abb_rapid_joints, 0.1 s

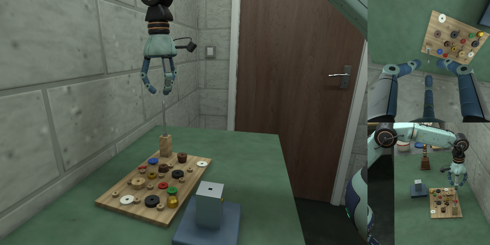R joints -14 31 68 -2 74 -75, 563 141 1089, -1 0 -100, 0 100 0, 37, tips 0 -27 147, 23 13 147, -23 13 146. Torso joints 285. Base. Camera 133 633 1190, 56 -77 -30, -82 -58 -2
MoveAbsJ [-14.3,31.4,67.9,-1.8,74.3,-75.2], vmax, fine, tool0;
g_MoveTo 37.5;
Set_thumb [0.0,-26.8,146.8];
Set_index [23.2,13.4,146.6];
Set_middle [-23.0,13.4,146.3];
Set_torso [285.3];
Set_base [0.0,0.0,0.0];

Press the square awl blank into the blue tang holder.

MoveAbsJ [-14.3,31.7,68.9,-1.9,72.9,-75.2], vmax, fine, tool0;
g_MoveTo 35.3;
Set_thumb [0.0,-24.8,146.8];
Set_index [21.2,12.4,146.5];
Set_middle [-22.0,12.4,146.3];
Set_base [-0.2,-0.1,0.0];
